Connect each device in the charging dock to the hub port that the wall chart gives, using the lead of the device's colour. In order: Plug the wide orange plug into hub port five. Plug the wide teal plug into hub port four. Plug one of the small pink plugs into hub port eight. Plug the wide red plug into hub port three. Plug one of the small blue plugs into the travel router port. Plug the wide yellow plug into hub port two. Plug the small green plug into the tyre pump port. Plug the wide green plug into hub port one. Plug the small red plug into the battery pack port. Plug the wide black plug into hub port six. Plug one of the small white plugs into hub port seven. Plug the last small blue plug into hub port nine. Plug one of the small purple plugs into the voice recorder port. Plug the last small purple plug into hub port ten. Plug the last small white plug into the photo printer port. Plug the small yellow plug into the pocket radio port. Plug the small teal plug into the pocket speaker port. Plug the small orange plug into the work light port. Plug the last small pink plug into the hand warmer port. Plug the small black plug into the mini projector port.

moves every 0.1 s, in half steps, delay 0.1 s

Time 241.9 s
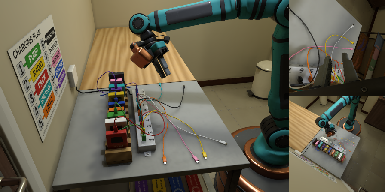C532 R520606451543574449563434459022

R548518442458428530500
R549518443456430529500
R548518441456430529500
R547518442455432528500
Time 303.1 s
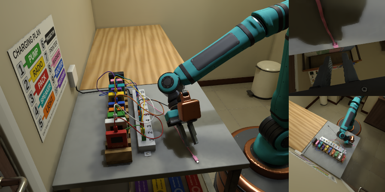C532 R536641390526559423595500532022

R513528467
R510530470
R508526482
R506518489
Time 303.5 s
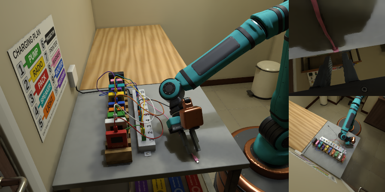C532 R537646385526559424595500533022

hold
R503502499
hold
R502498501500500500497
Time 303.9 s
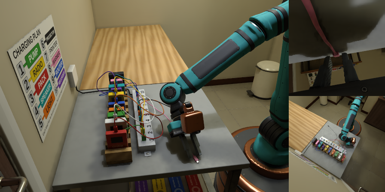C532 R538648384526559424595500533022

R502498501500500500496
hold
R502498501500500500497
hold
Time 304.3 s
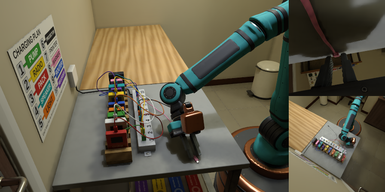C532 R538648384527559424595500533015

R502498501499500502497
hold
R502498501500500500497
R502498501500500500500
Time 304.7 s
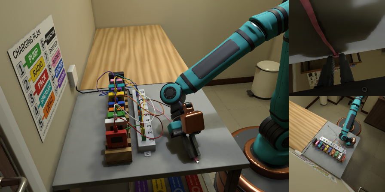C532 R538648384526559423595500533012

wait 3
R500500500
R500502500
R500506500
R500508500
hold
hold
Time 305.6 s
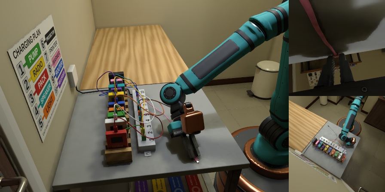C532 R538649384527558423594500533012

R502504501
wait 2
R502504501502500501494
R502504501502500501494
R502504501502500501494
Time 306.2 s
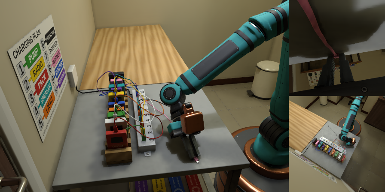C532 R538649384527558423594500533011

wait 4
R502496501
R499484502503502499500
R495460509504506495500
R487432519506510487500
R475404538512520477500
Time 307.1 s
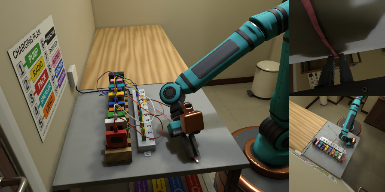C532 R537646385526559424595498531011

R463386555517530466500
R450374571521542456500
R443368581523548448500
R437374588527554444500
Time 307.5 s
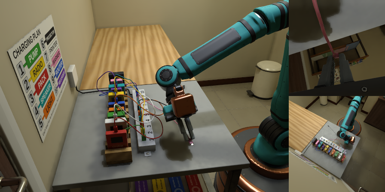C532 R531629393525561425597479514011

R433384591527556441500
R431400596528558441500
R430414596526560440500
R429428599527562441500
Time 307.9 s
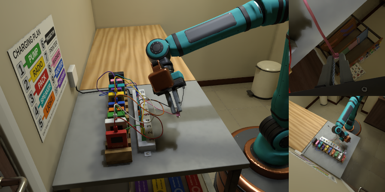C532 R521611407522565427584450481011

R430438599527564441500
R429446599526564439500
R428452599527566440500
R428456598526566440500
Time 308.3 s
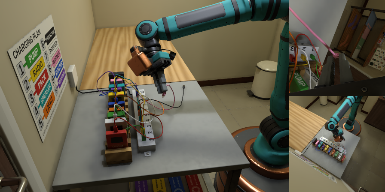C532 R509602423519568429552432449011

R426460597526566443500
R428466597524568444500
R427474596523568445500
R428480598521570445500
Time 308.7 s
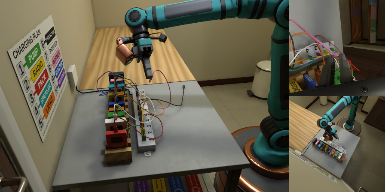C532 R498595438516572432508431428011

R428482598521570444500
R429484599520570445500
R429486597521572446500
R428488597519572447500
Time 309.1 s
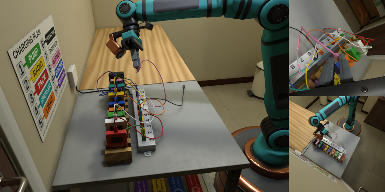C532 R486593453513575435460444427011

R429490597519572448500
R428494596518574449500
R430498596517574450500
R431506593516574452500
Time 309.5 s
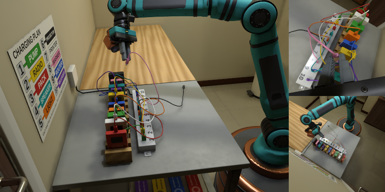C532 R475592469510578438422468447011

R433516591515570453500
R442536576512560461500
R455558560509548469500
R471576538505532481500
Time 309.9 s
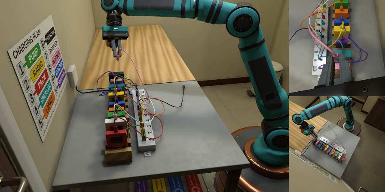C532 R464595483507580441403493478011

R486588520504518489500
R495586509
R500574502502504498500
R502554500
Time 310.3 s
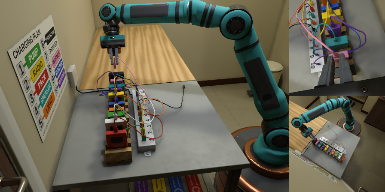C532 R462607487507581442401500488011

R502534498
R502516500
hold
hold
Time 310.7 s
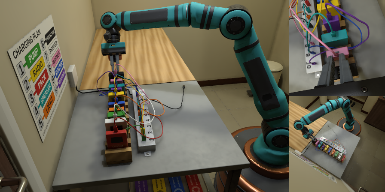C532 R461615487506581442401500489011

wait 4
R502496496
R503496494
hold
hold
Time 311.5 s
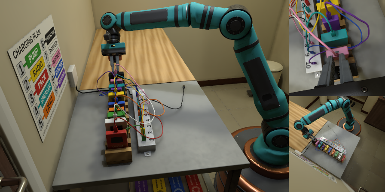C532 R461615487506581442401500489011

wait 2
R502498496
R503498492
R503498488
R503498486
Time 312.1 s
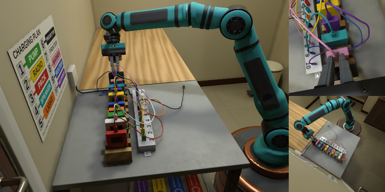C532 R461615486506581442401500489011

R503498486
R503498486
R503502488
R503506490
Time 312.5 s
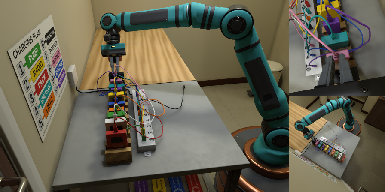C532 R462615484506581442401500489011

R503510494
R502512496
R502512498
R502512498
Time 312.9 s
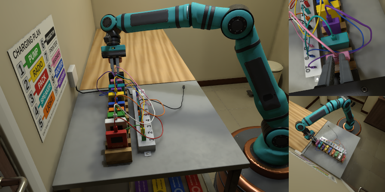C532 R462617483506581442401500489011

R502512498
R502512496
R502514496
hold
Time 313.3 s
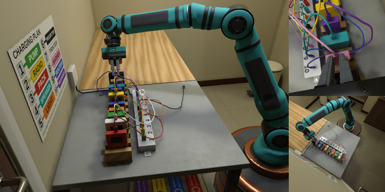C532 R462618483506581441401500489011

R502508498
R502504498
R502502498
R502502498
hold
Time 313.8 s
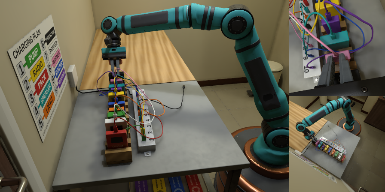C532 R462618484506581441401500489011

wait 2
R502500498
R502500498504498500500
R502504498
R502508496
R502512496
R502514496
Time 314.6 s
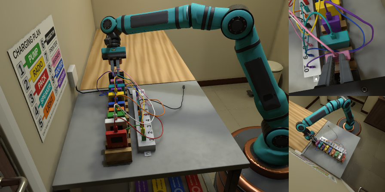C532 R462618483506581442401499489011

hold
R502510498502500498500
R502500498
R502496498
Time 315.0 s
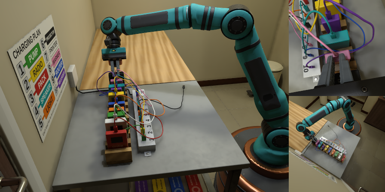C532 R462619483506581442401500489011

hold
R502496498
hold
hold
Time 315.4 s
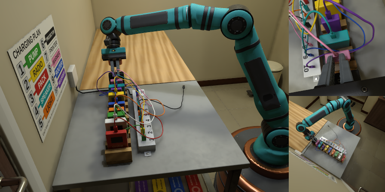C532 R462619483507582443401500489011

R502496498500500500511
hold
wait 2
R502494500
R501488506
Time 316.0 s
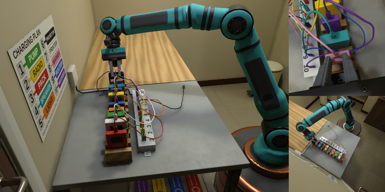C532 R462619483507582443401500489022

R501476512
R499454522
R501430528
R506406531504502500500
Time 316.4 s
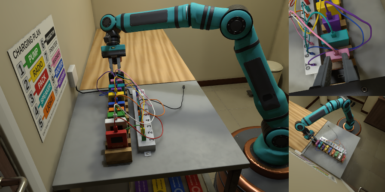C532 R462614486507582443401500489022

R523394529512502499500
R554400522529504497500
R589420518547504493500
R627454515567508491500
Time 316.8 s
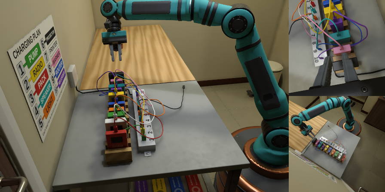C532 R467599491507588452401503490022

R653486519581510490500
R667518522591512492500
R669540524593510494500
R663564523590510495500
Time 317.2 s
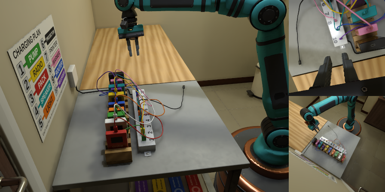C532 R488598493510599488400510498022

R658580523586508496500
R653592523584508498500
R651598521582508498500
R648600519582508500500
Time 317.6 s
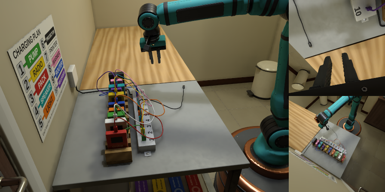C532 R512611497512594532401510508022

R644600516581508502500
R635600516575506503500
R621598513565504503500
R595592509551502502500
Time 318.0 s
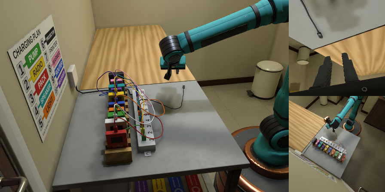C532 R536628500514570570401503516022

R566580505535502502500
R537560504520500501500
R518540501
hold
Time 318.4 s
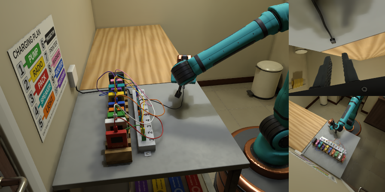C532 R544639501514558580401500517022

hold
R502502500
hold
hold
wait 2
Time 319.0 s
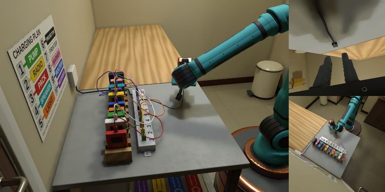C532 R544641501514558580401500517022

hold
R500498502
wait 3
R503504508500502500500
R507510515
R509520527
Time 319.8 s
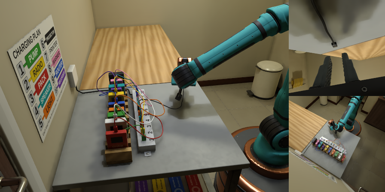C532 R544641502514558580401500517022

R512530534498502500500
R510534533
R509536525
R507530515
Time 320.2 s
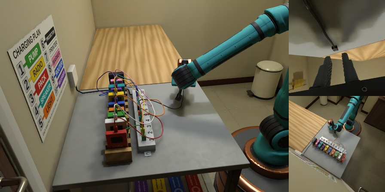C532 R546646507515559580402500518022

R503520507
R503510504
hold
hold
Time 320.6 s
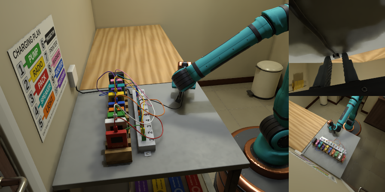C532 R546649508515559580402500518022

R502500500500500500478
hold
hold
hold
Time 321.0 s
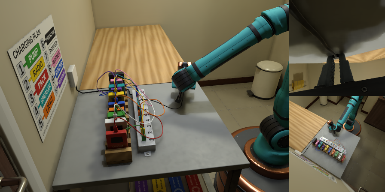C532 R546649508515558580402500518011

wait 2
R502492500
R500482500
R492460499494500501500
R479438498488500500500
R458414496475498498500
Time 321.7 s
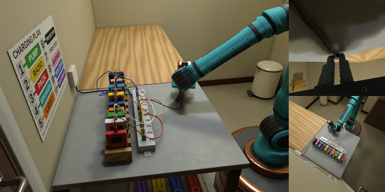C532 R545646508515560579402500518011

R436402494465498498500
R409398490451496497500
R386404488441494498500
R368416487431492498500
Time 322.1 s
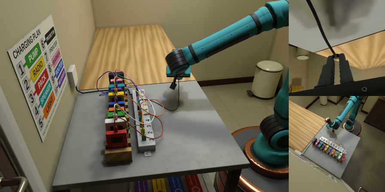C532 R535632507515574566402505517011

R356426485423492500500
R348436482419490502500
R342440482416490503500
R341442481414490505500
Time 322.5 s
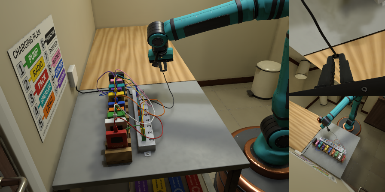C532 R513621504514594532401512509011

R340440480414490507500
R339438478412488508500
R341438478414488510500
R346444479416490510500
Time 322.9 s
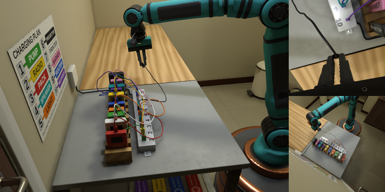C532 R488612501510599488401510498011

R359454481422492509500
R383476485435494508500
R411498487449494508500
R447522491467498505500
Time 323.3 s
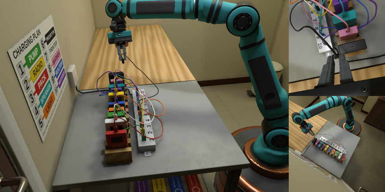C532 R466605499507587451401503490011

R473536493
R490536495492500501500
R498528498
R500516498
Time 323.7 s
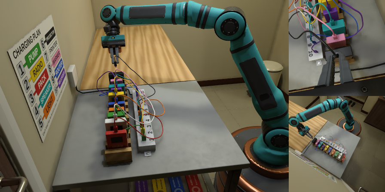C532 R460610498506581442401500489011

hold
hold
hold
hold
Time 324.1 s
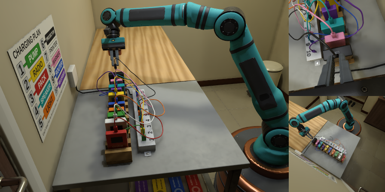C532 R460612498506581442401500489011

hold
hold
hold
R504496496
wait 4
R500498496
R501500492
R501500488
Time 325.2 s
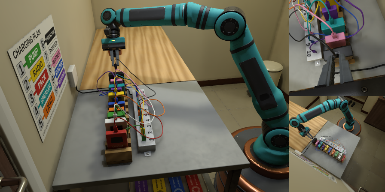C532 R460612498506581442401500489011

R504500484
R504500484
R504500484
R501502488
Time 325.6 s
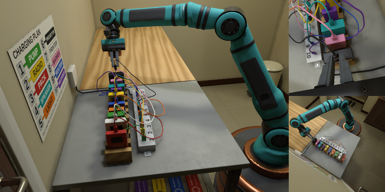C532 R460613496506581442401500489011

R503506492
R503508494
R502512496
R502512498
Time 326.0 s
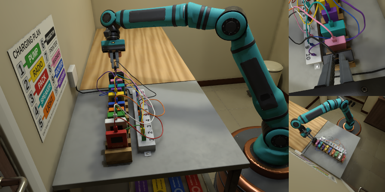C532 R460614495506581442401500489011

R502512498
R502512498
R502516496
R502516496
